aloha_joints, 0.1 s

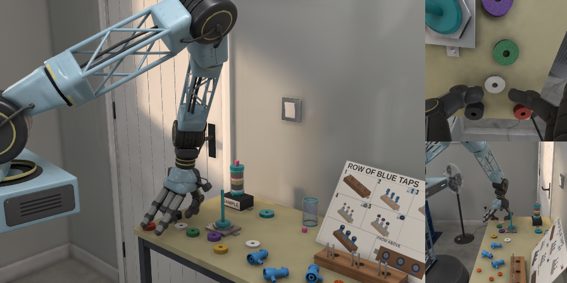R joints 25 60 44 116 -66 34 -126, 601 140 760, -5 11 -99, -98 -17 3, 39, tips 0 -32 158, 30 122 159, 0 30 160, -30 123 159. Torso joints 523. Camera -224 -1079 1387, 60 76 -25, 78 -62 -2
[0.433, 1.050, 0.776, 2.030, -1.144, 0.601, -2.194, 0.25, 0.000, -0.032, 0.158, 0.030, 0.122, 0.159, 0.000, 0.030, 0.160, -0.030, 0.123, 0.159, 0.523]

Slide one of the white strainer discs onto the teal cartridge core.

[0.411, 1.072, 0.745, 2.020, -1.173, 0.578, -2.173, 0.25, 0.000, -0.032, 0.158, 0.030, 0.125, 0.157, 0.000, 0.030, 0.160, -0.030, 0.125, 0.157, 0.523]
